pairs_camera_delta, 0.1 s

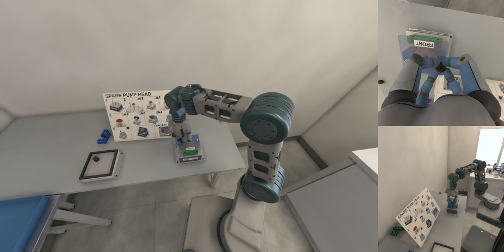R -43 72 654, 0 66 75, -87 -37 33, 18, tips 0 -17 157, 18 0 157, 0 20 157, -20 0 157. Base. Head 12 49. Camera 1540, 0 -66 -75

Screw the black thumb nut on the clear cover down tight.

position x=-1 y=-1 z=-1 rotation rx=+0.0 ry=+18.5 rz=+21.0 grip=-15 thumb thumb_x=+0 thumb_y=+16 thumb_z=-9 index index_x=-25 index_y=+0 index_z=-15 middle middle_x=+0 middle_y=-27 middle_z=-16 ring ring_x=+27 ring_y=+0 ring_z=-16
